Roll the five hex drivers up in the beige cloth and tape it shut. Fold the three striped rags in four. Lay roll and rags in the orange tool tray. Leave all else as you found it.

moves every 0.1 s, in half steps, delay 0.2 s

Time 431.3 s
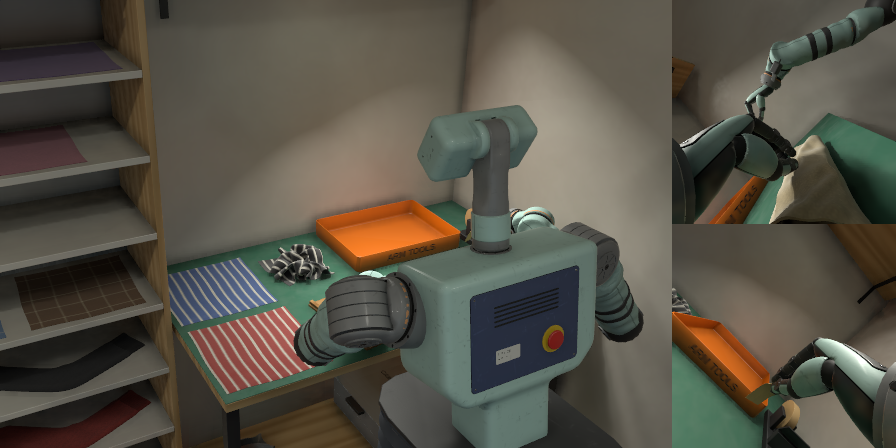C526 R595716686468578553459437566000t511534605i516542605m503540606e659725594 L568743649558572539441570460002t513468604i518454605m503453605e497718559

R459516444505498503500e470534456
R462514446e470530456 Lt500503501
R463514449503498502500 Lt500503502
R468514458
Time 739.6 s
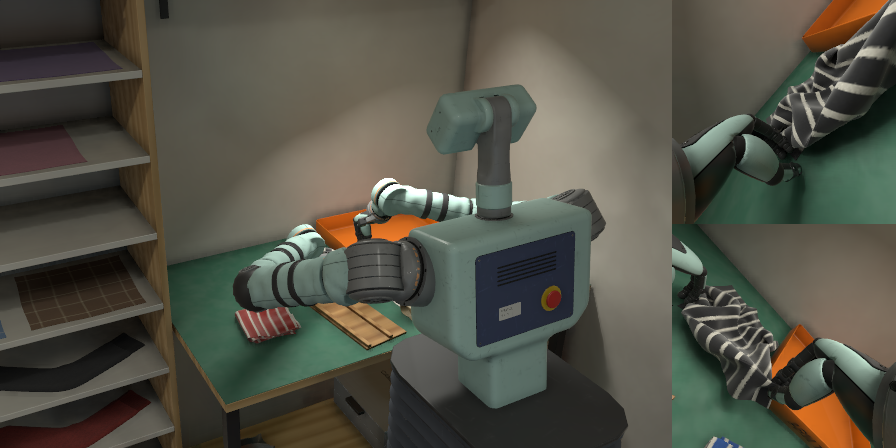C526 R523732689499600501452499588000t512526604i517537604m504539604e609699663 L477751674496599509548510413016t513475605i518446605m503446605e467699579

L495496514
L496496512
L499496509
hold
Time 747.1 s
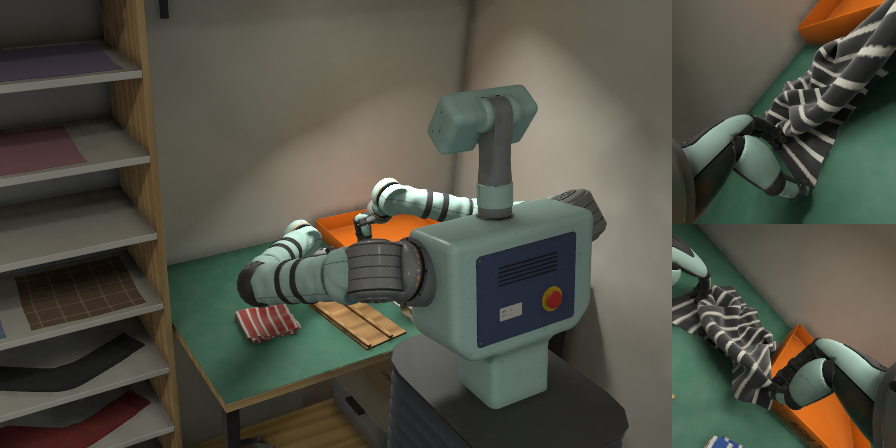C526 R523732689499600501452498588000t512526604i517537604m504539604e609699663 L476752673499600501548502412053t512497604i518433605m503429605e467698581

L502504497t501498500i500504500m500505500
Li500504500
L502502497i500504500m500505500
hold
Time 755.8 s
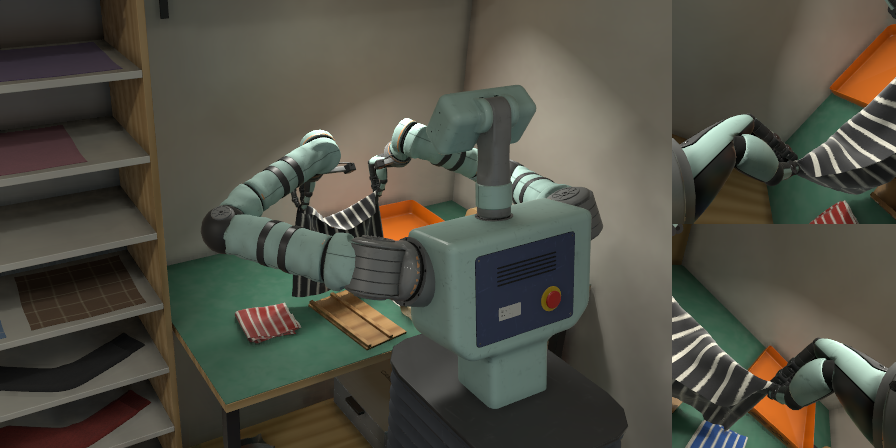C526 R530687676495600507453491588000t512527604i517537604m504539604e609676671 L485686652496600507548508413000t512472604i517461604m503457603e453663571

B499502500
B495508500
B491517500
L497496490 B486526500
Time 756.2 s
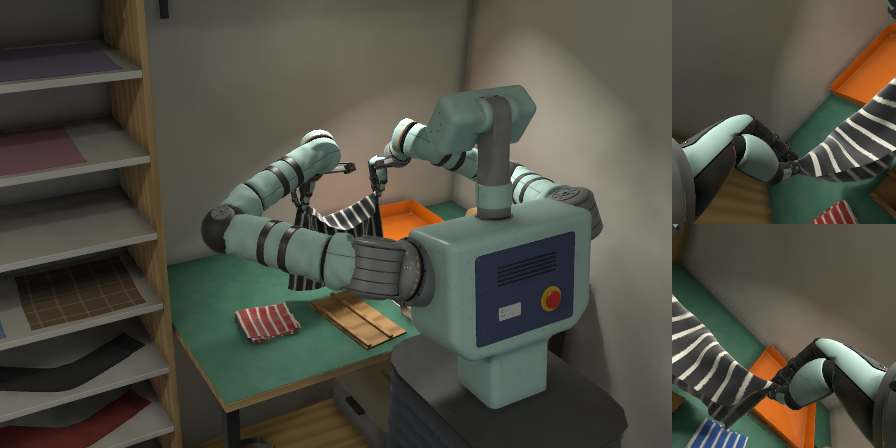C526 R529687676495600507453491588000t512527604i517537604m504539604e608676669 L485686651496600507548508412000t512472604i517461604m503457603e452663570

B481534500
B477541500
B474547500
B471552500
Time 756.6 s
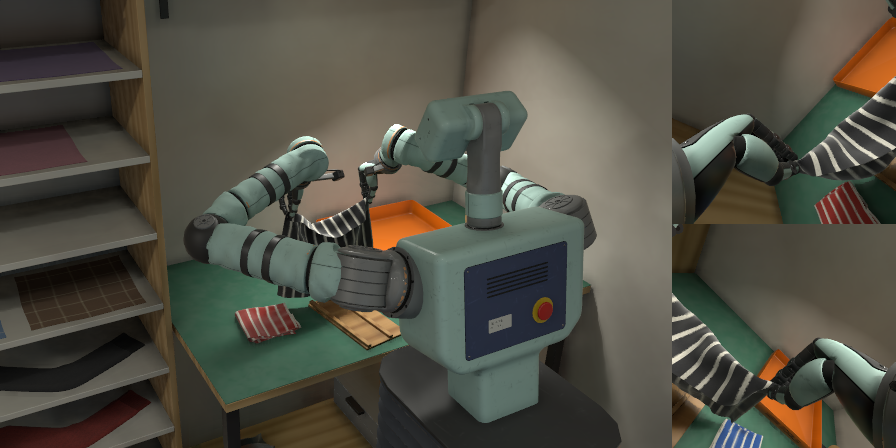C526 R520687661495600507452491588000t512527604i517537604m504539604e599675655 L476686636496600507548508413000t512472604i517461604m503457603e443663555

B469555500
B467557500
R501496496 B467558500
B468558500
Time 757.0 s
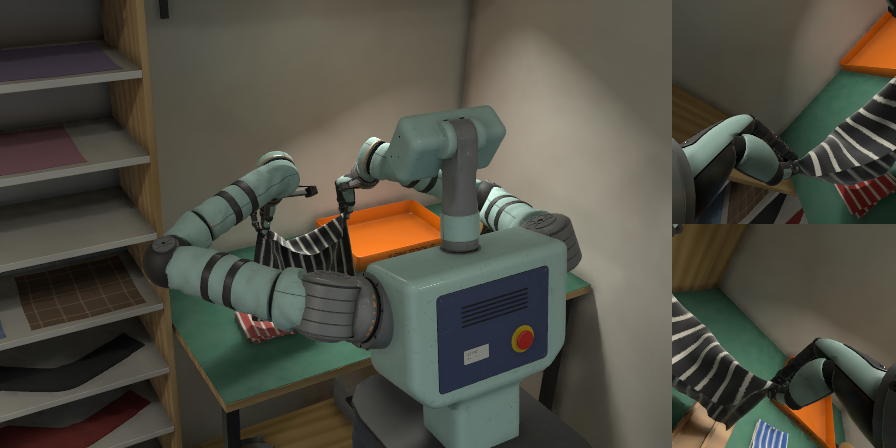C526 R506687637495600507453491588000t512527604i517537604m504539604e585676632 L461686613496600507548508412000t512472604i517461604m503457603e429663532

B469555500
B471551500
R506498502500500500500 B474547500
B477541500
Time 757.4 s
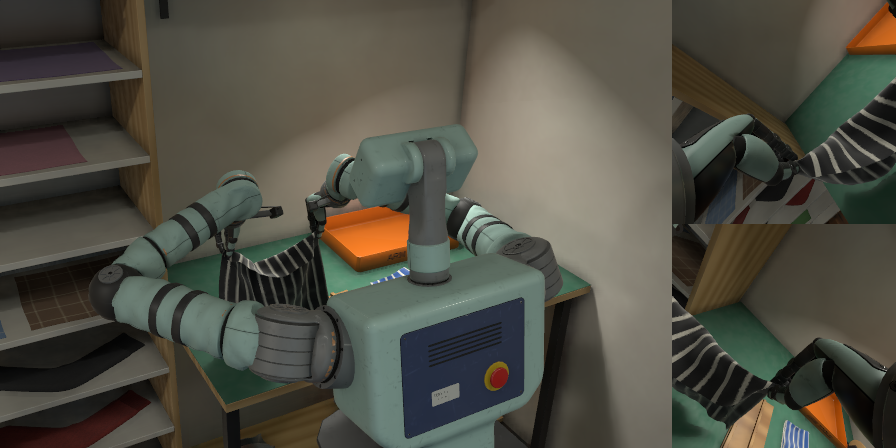C526 R491687613495600507453491588000t512527604i517537604m504539604e570676608 L446686589496600508548509412000t512472604i517461604m503457603e415663508

B481534500
B486526500
R505498503 B490517500
B495508500
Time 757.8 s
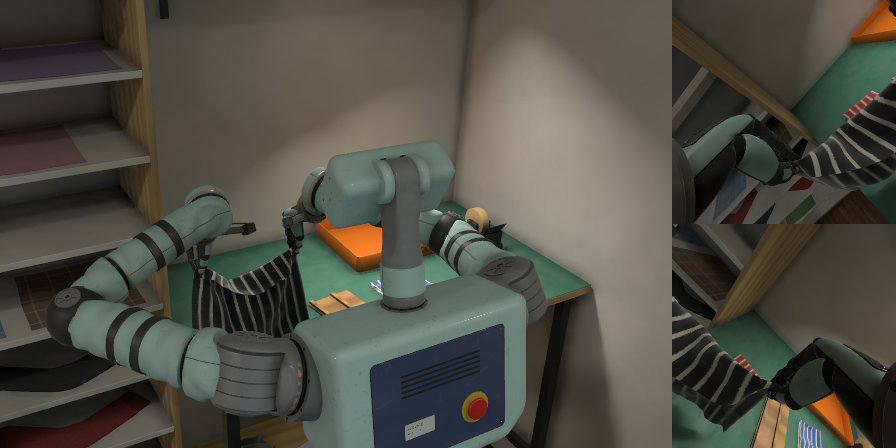C526 R482687598495600508453491588000t512527604i517537604m504539604e561676593 L437686573496600508548509413000t512472604i517461604m503457603e405663494

hold
hold
hold
hold
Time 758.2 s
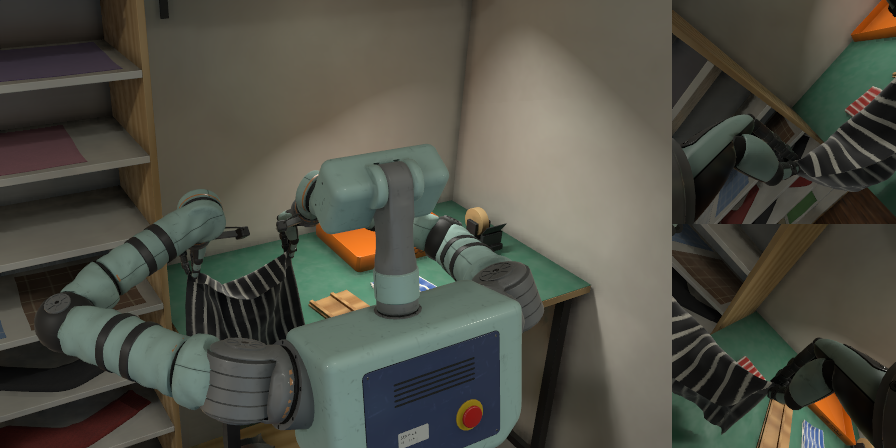C526 R481687597495600507453491588000t512527604i517537604m504539604e560676591 L436686572496600507548508412000t512472604i517461604m503457603e404663492

hold
hold
hold
hold
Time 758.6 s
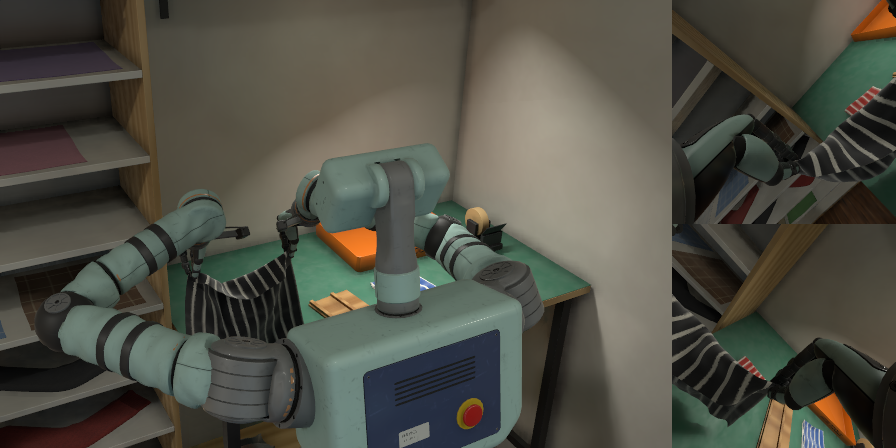C526 R481687596495600508453491588000t512527604i517537604m504539604e560675591 L436686572496600508548509412000t512472604i517461604m503457603e404663491

hold
hold
hold
hold
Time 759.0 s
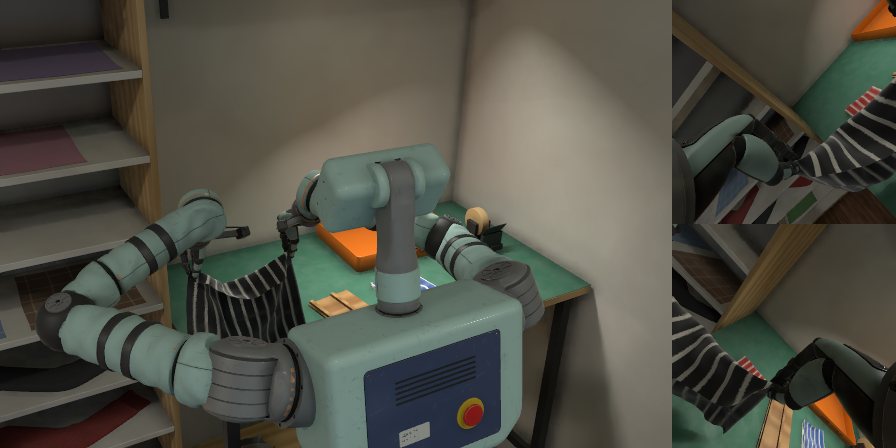C526 R481687597495600507453491588000t512527604i517537604m504539604e560676591 L436686572496600507548508412000t512472604i517461604m503457603e404663491

hold
hold
hold
hold
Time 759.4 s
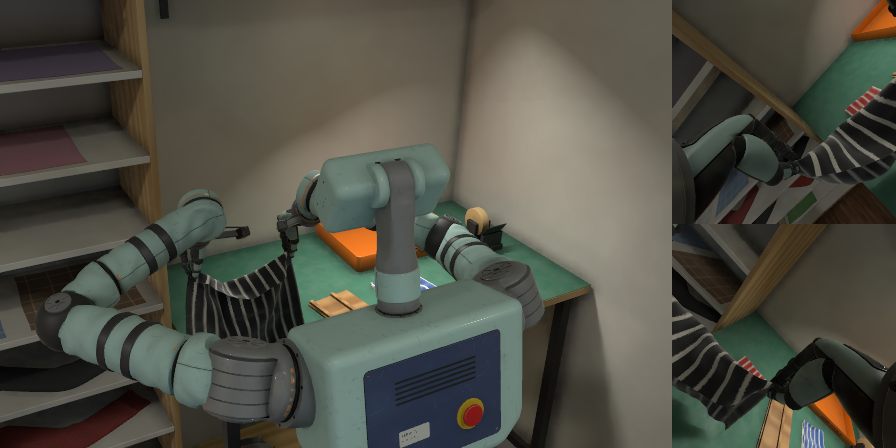C526 R481687597495600507453491588000t512527604i517537604m504539604e560676591 L436686572496600507548508412000t512472604i517461604m503457603e404663491

hold
hold
hold
hold
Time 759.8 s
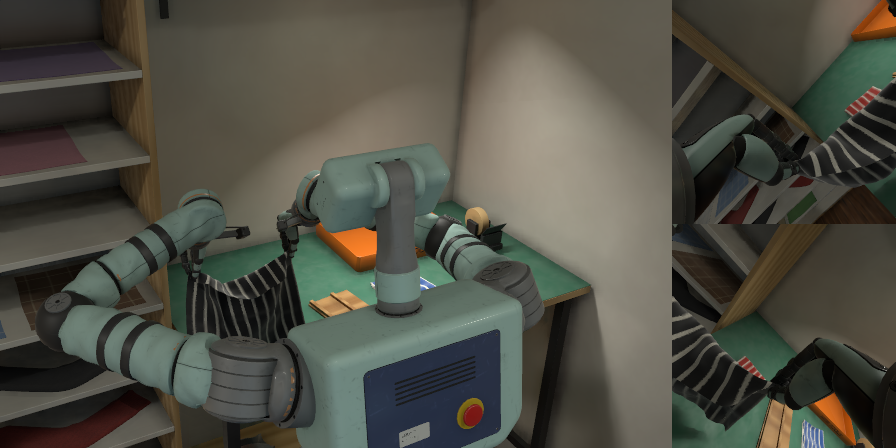C526 R481687597495600507453491588000t512527604i517537604m504539604e560676591 L436686572496600507548508412000t512472604i517461604m503457603e404663491

hold
hold
hold
hold
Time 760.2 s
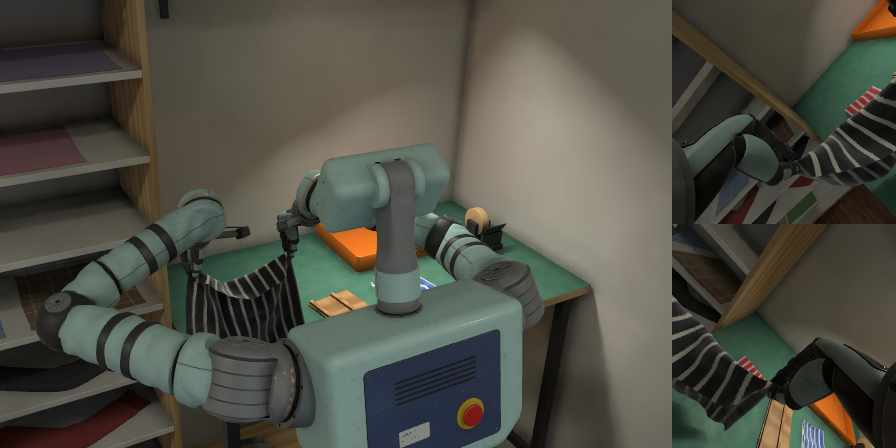C526 R481687597495600507453491588000t512527604i517537604m504539604e560676591 L436686572496600507548508412000t512472604i517461604m503457603e404663491

hold
hold
hold
hold
hold
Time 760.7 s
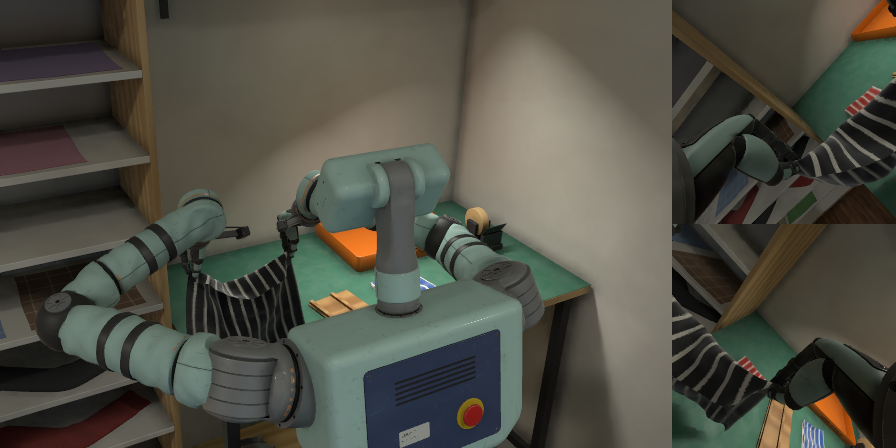C526 R481687597495600507453491588000t512527604i517537604m504539604e560676591 L436686572496600507548508412000t512472604i517461604m503457603e404663491

R507498493 L506498492
R514498488502500501500 L510500485502500501500
R523500482503500502500 L518500478503500502500
R532502476504500501500 L522502472505500503500
R535502471506500502500 L526504467506500502500
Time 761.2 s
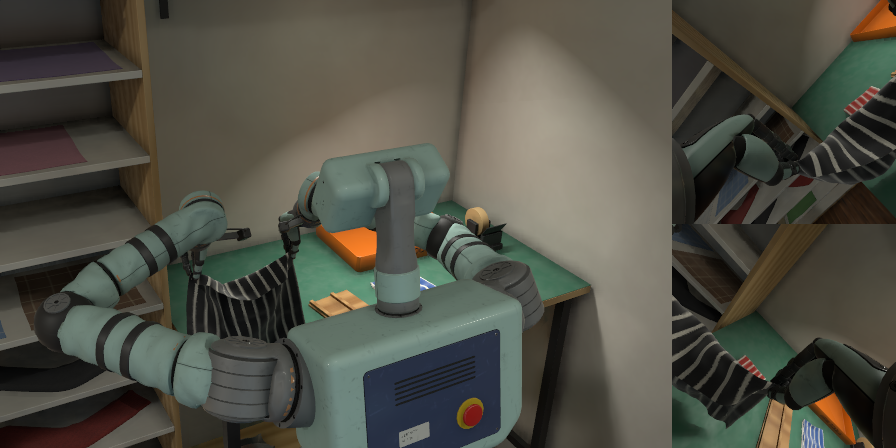C526 R482687595495599508453490587000t512527604i517537604m504539604e562675592 L437686570495600508548510413000t512472604i517461604m503457603e404663490

R536502469506500502500 L527504465506500502500
R536504469503500502500 L527506465503500502500
R535504471503500502500e525500503 L526506467503500502500
R534506473504500501500e519502501 L525508469503500502500
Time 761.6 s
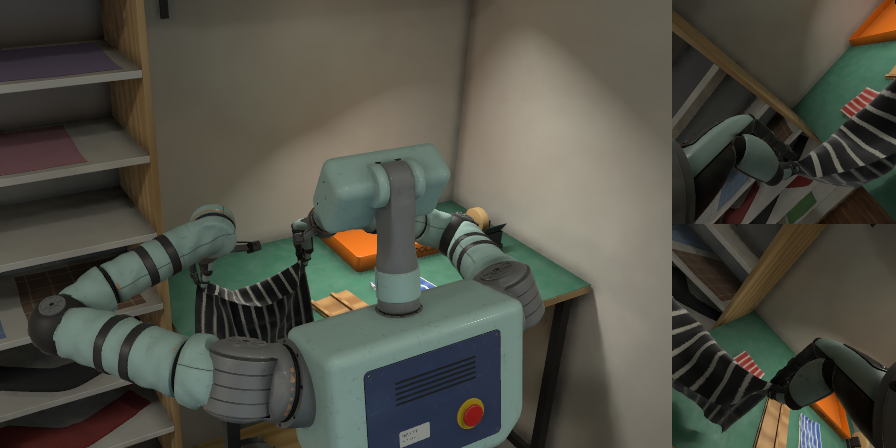C526 R490689589493599513453485587000t512527604i517537604m504539604e569674593 L443688563493599513547515413000t512472604i517461604m503457603e402662487

R531510473 L525512469
R530514472 L524516470
R528516474 L524518473500500500500
R526516477 L523520475
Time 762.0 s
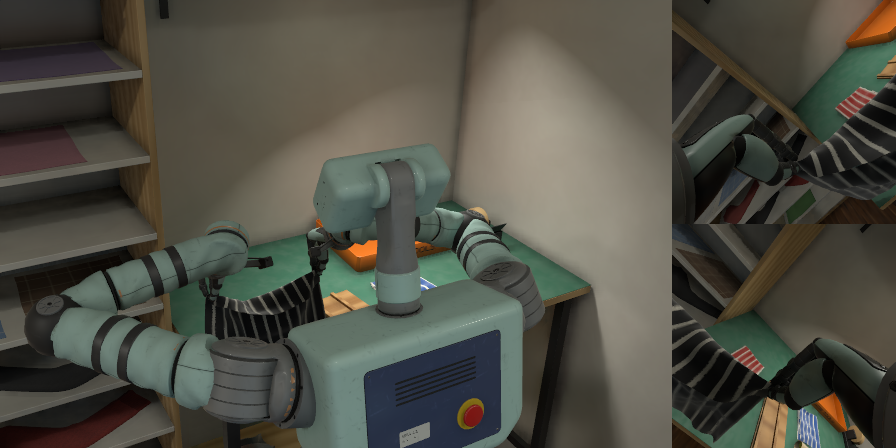C526 R496691584492598515453482586000t512527604i517537604m504539604e573673593 L447690557492599515547517413000t512472604i517461604m503457603e402662486

R524518480500500500500 L519520477
R516522484 L516520482
R511522488 L511522488
R506524492e503532495 L505526493
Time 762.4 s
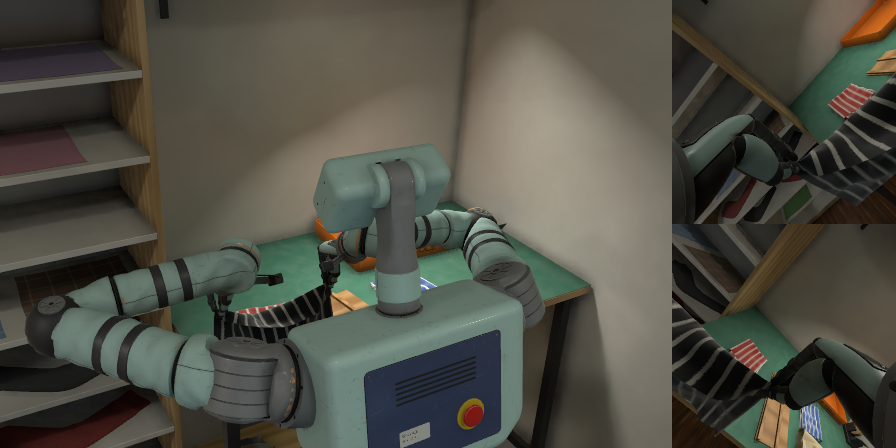C526 R502696579491598516453482586000t512527604i517537604m504539604e577674593 L452696552492598515547518413000t512472604i517461604m503457603e402663487

R503526495 L502526497
R502524497 L502524497
R502522497 L503522495
R502516497 L502516497
